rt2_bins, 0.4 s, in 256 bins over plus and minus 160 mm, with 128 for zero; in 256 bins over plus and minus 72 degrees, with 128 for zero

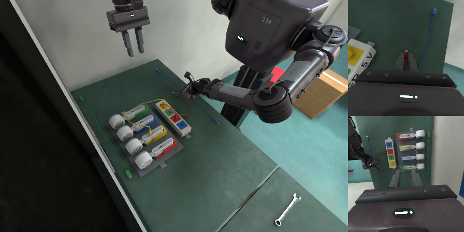R 596 -137 402, 0 23 -97, 100 0 0, 29. L 342 -186 28, 22 -71 -67, -95 -30 0, 11. Base. Camera 834 342 734, -42 -45 -79, -79 61 7

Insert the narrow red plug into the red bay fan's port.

0 128 128 128 128 128 128 188 133 132 185 141 104 98 254 128 128 128
